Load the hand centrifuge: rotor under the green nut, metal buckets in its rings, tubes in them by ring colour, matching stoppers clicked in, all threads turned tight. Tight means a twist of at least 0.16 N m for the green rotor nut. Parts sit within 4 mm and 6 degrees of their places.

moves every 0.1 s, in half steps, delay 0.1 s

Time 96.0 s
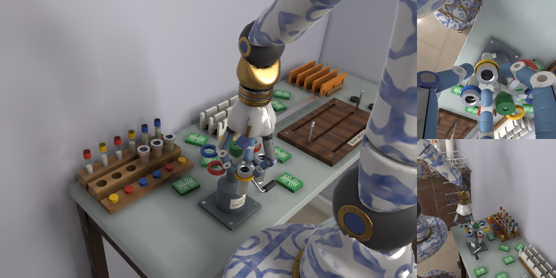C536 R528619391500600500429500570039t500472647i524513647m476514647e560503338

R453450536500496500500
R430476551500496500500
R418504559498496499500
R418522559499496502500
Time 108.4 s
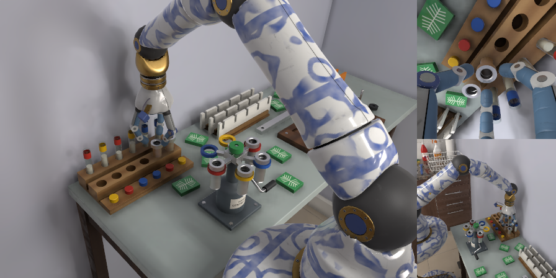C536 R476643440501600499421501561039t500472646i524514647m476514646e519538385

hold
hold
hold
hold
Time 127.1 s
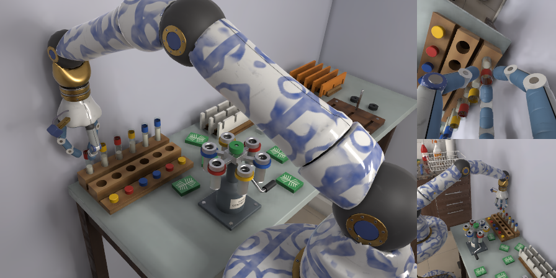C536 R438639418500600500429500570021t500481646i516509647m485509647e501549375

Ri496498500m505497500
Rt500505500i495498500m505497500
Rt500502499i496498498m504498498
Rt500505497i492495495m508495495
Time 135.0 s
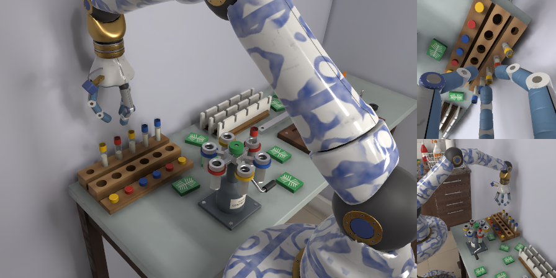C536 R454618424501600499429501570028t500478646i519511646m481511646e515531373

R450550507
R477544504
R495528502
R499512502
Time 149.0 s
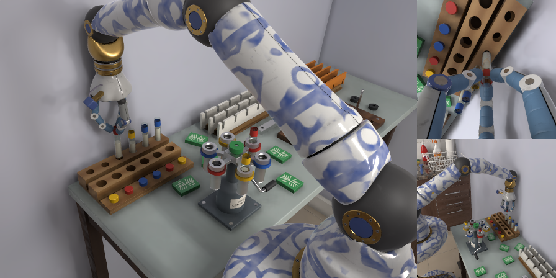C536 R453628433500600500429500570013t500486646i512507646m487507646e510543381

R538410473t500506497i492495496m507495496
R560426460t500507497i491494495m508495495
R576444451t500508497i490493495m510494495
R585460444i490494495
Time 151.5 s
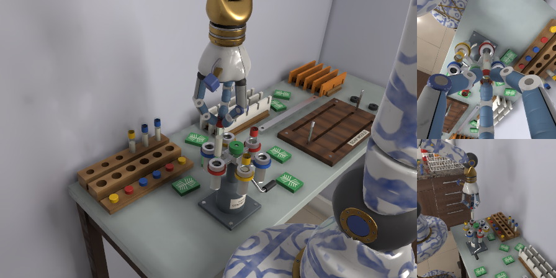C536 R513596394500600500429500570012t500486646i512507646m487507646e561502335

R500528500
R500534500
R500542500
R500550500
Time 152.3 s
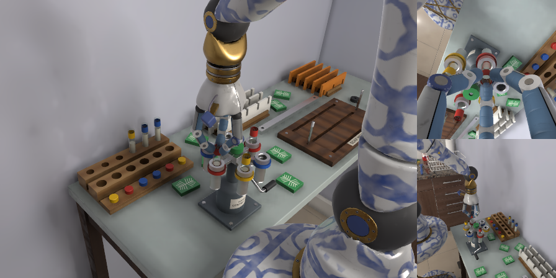C536 R513612394500600500429500571012t500486646i512507646m487507646e555503342

Rt500506497
Ri494496497
R500500500m506496497
Rt500505498i495497498m504497498
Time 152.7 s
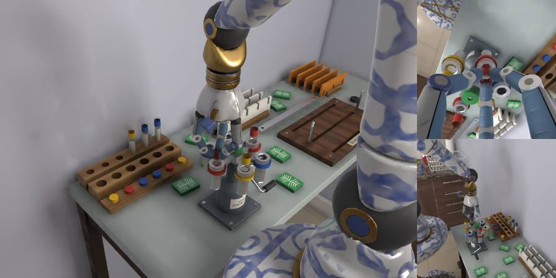C536 R513614394500600500429500571012t500486646i512507646m487507646e555503342

Rt500502499i498499499m501499499
Rt500499500i501500500m499500500
Rt500498500i501500500m499500500
Rt500498500i502501500m499501500
Rt500498500i502501500m498501500
Rt500495500i506503500m495503500
Ri505503500m496503500
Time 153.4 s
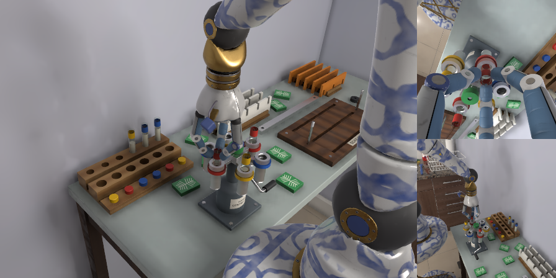C536 R513614394500600500429500571017t500483646i514508647m485508646e554503343

hold
hold
R500496500
R500482500
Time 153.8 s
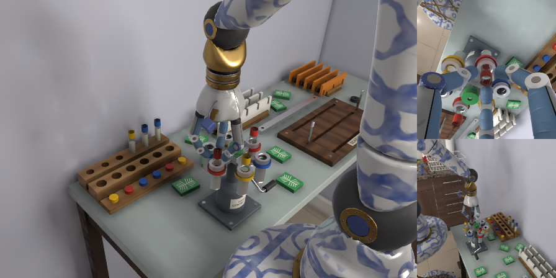C536 R513614394500600500429500571027t500479646i519510647m482511646e554503343

R499464502
R493444506
R484432513
R462450533
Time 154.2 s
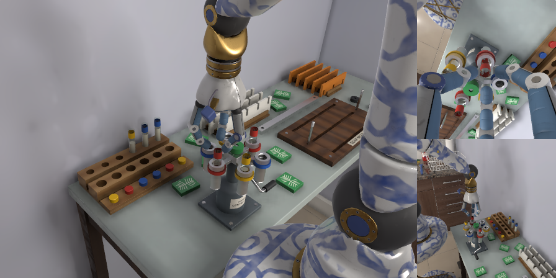C536 R513607394500600500429500571027t500478646i519510647m481511646e557503340

R442480553
R431514566
R429534565
R430542562
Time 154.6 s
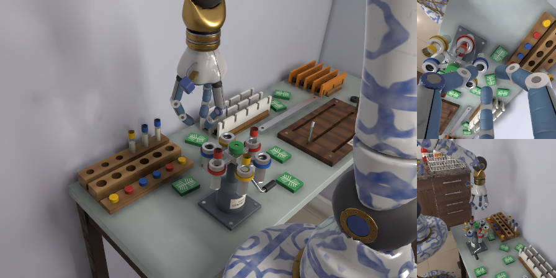C536 R502602404501600500429500570027t500478646i519511647m481511646e550505347

R432544562
R431544564
R431544564e432550556
R431544564
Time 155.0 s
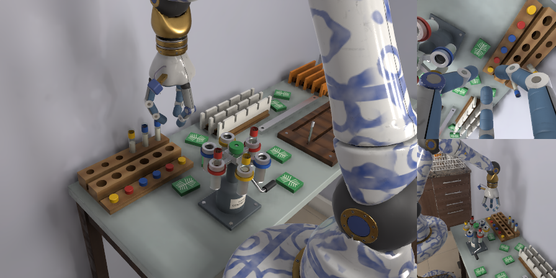C536 R485612418501600499429501570027t500478646i519511647m481511646e531516364

R432546562
R431546564
R432544562
R439540556
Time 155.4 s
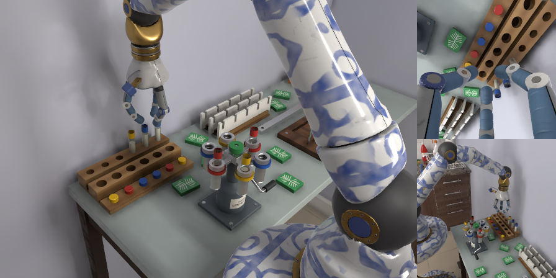C536 R473620429501600499429501570027t500478646i519511647m481511646e522526373

R450534548
R464524534
R477514521
R487508512
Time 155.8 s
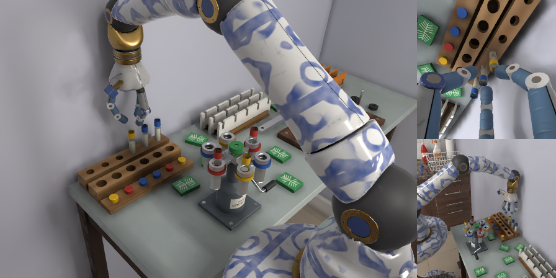C536 R462627439501600500429501570027t500478646i519511647m481511646e514540382

R493504508
R497502503
hold
hold
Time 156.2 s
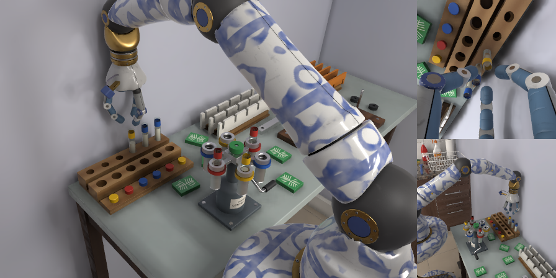C536 R460628441500600500429500570027t500478646i519511647m481511646e512543383

R500512500
R500526500
R500538500
R500542500
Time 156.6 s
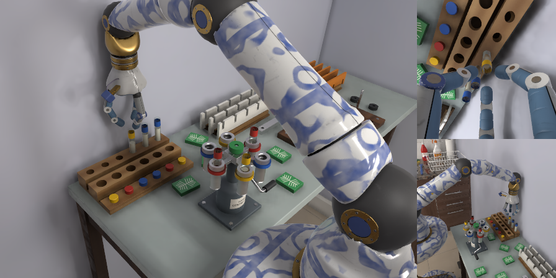C536 R460631441500600500429500570027t500478646i519511647m481511646e512543383

R500536500
R500526500
hold
R500504500
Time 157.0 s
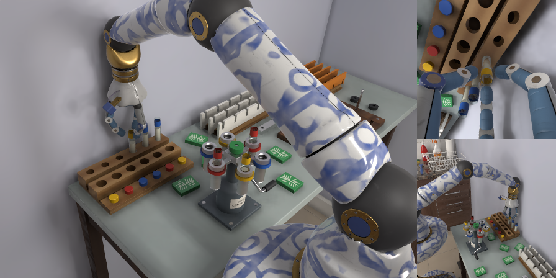C536 R460639441500600500429500570027t500478646i519511647m481511646e511547385

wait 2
Rt500505500i495498500m503498501
hold
Rt500505500i495497500m504498500
Rt500505500i495497500m505497500
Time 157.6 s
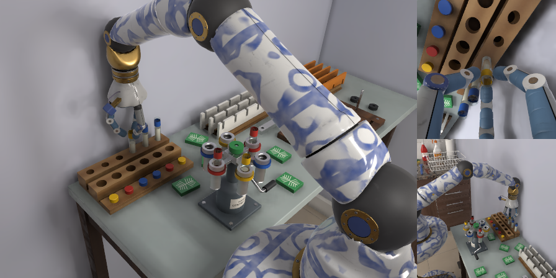C536 R460639441500600500429500570020t500483646i515509647m484510647e511547385

Rt500505500i495497500m505497500
Rt500505500i495497500m505497500
Rt500502499i497498498m503498498
Rt500505497i493496495m507496495
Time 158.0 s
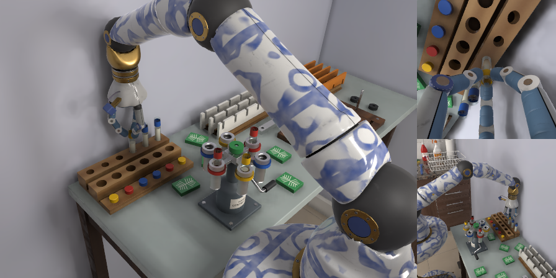C536 R460638441500600500429500570014t500486647i512507648m486508648e511547385

Rt500508495i489494493m511494493
Ri489494493m511493493
R500488500m511493494
R500470500i490494494
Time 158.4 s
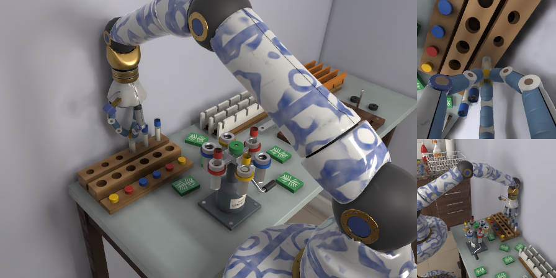C536 R460638441500600500429500570012t500486646i511506646m487508646e511546385

R503444499i490495495
R504422500t500508496
R515406493
R535404485
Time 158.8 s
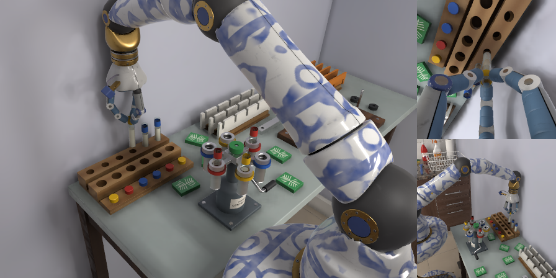C536 R460625441500600500429500570012t500486646i511506646m487508646e513542383

R560416477
R580436470
R592452464
R600462460
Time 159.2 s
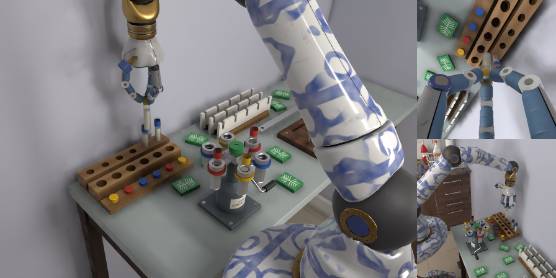C536 R474610436499600501429499570012t500486646i511506646m487508646e522527376

R602468461
R602470461
R603468459
R603468459
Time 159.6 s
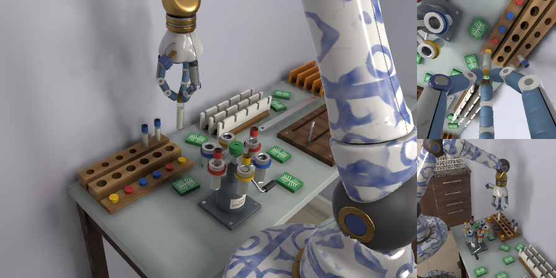C536 R495603428499600501429499570012t500486646i511506646m487508646e536514365

R598470462
R588474464
R570478473
R547486481m510492494
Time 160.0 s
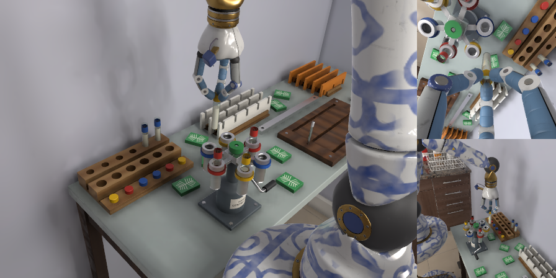C536 R514596420499600501429499570012t500486646i511506646m487508646e549506353

R527492491
R515496495
R507498498498502499500
hold
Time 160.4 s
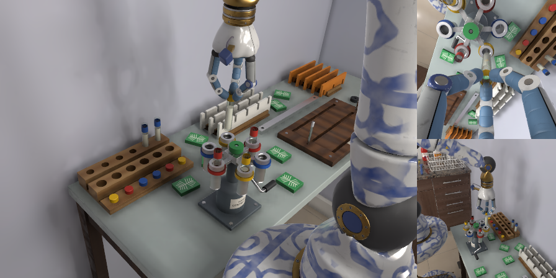C536 R519595418500600500429499570012t500486646i511506646m487507646e553505349

R502500501
hold
hold
R500512500
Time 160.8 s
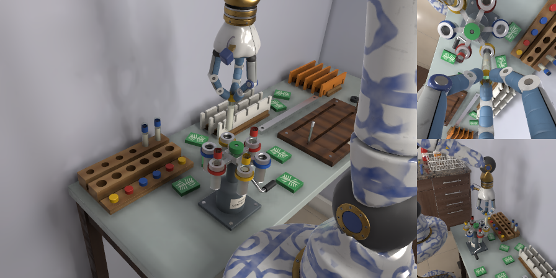C536 R520595418500600500430500571012t500486646i511506646m487507646e553505349

R500524500
R500528500
R500528500
R498534499
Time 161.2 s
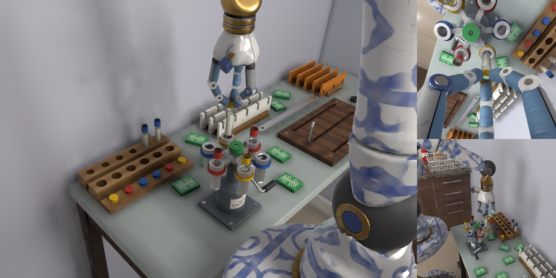C536 R520600418500600500430500571012t500486646i511506646m487507646e552505350

R498542499
R498550499
R500552500
R501542498
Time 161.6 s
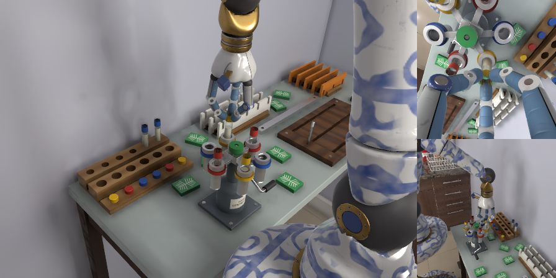C536 R519609418500600500430500571012t500486646i511506646m487507646e550506354

R501530498
R501514498i491494495m510493494
R500504500
R500500500500498500500
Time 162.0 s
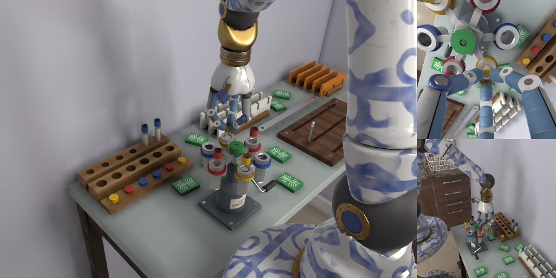C536 R519614418500600500430500571012t500486646i511506646m487507646e549507356

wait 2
Rt500507497i493496497m508495496
Rt500502499i498499499m503498499
Rt500499500i501500500m499500500
Rt500499500i501501500m499500500
Rt500498500i501501500m498501500
Rt500498500i502501500m498501500
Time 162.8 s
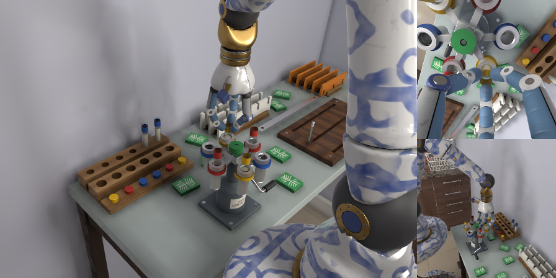C536 R519614418500600500429500571016t500484646i513507647m485508647e549507356

Rt500494500i506503500m495503500
hold
Ri504503500m497502500
hold
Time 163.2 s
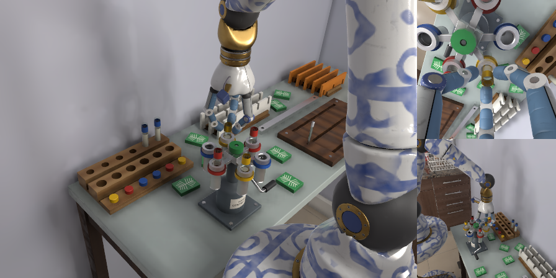C536 R519614418500600500429500571026t500479646i518510646m482510646e549507356

R500496500i501501500
R500482500
R499464502
R492442505
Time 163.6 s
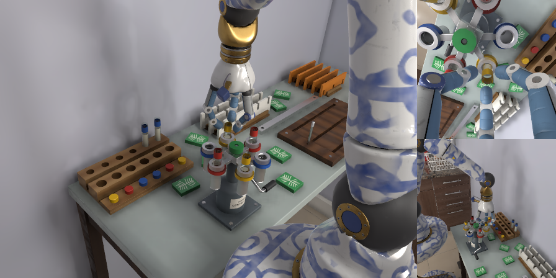C536 R519612418500600500429500570028t500478646i519511646m481511647e549507356

R481432510
R456456526
R432488541
R420522549
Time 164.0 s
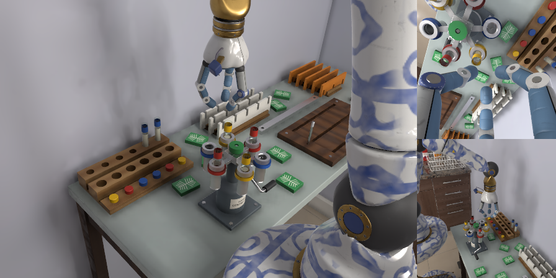C536 R511602423500600500429500570028t500478646i519511647m481511647e547508357

R421540547
R421550547
R421552547
R422552548
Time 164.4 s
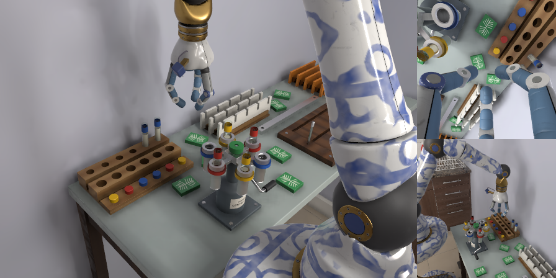C536 R496609431500600499429501571028t500478646i519511647m481511647e537514367

R423550546
R422550548
R423550546
R429546542
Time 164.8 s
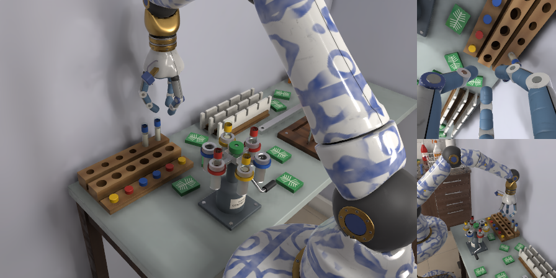C536 R480620441501600499429501570028t500478646i519511647m481511647e525527378

R440540535
R459528525
R475518516
R486508510
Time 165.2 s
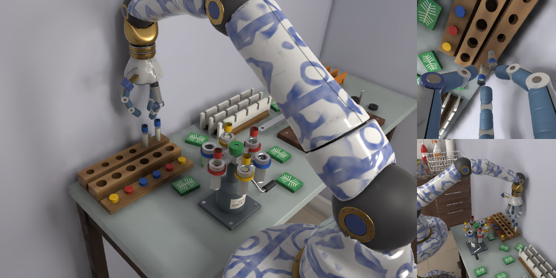C536 R469627447500600499429501570028t500478646i519511647m481511647e517541386

R492506505
hold
hold
hold
R500512500
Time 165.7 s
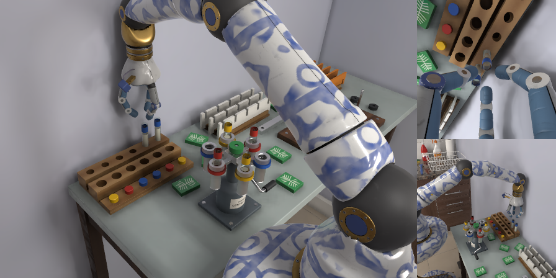C536 R467628448500600500429500570028t500478646i519511647m481511647e516544387

R500526500
R500538500
R500540500
R500536500
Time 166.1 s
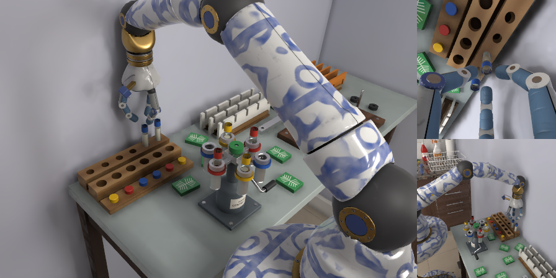C536 R467633448500600500429500570028t500478646i519511647m481511647e515545388

R500526500
R502512501
R502504501
R500500500
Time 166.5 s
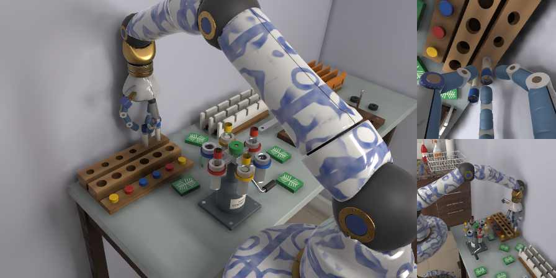C536 R467639448500600500429500570028t500478646i519511647m481511647e514548389

hold
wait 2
Rt500505500i496498500m504498500
hold
Rt500505500i496498500m504498500
